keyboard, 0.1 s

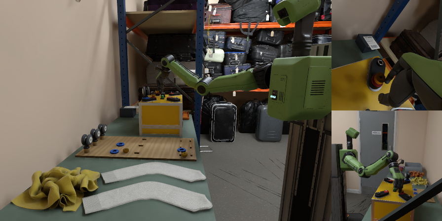R -35 152 1412, 4 100 2, -41 0 91, 15, tips 15 25 124, 15 67 125, 6 44 74, -10 40 66. Base. Camera 391, 0 20 98, 100 0 0

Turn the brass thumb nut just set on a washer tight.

> x1 index 0 1 1
